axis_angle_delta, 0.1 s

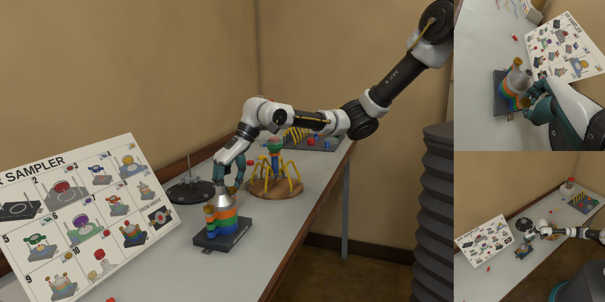R 483 -426 110, 0 -1 -100, 100 7 0, 16, tips 13 33 123, 22 69 126, 5 58 122, -9 40 63, -21 39 56. Base. Camera 796 371 461, -34 -90 -28, -92 38 -7

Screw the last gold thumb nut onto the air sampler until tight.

position: 0.0 0.6 0.1; rotation: 0.04 0.00 -1.00 16.0; gripper: 0.1; thumb: 0.5 2.8 -1.2; index: -0.1 -2.1 -0.7; middle: 0.1 -0.7 -0.3; ring: 0.0 0.0 -0.1; little: 0.0 0.0 -0.2
base: 0.0 0.0 0.0
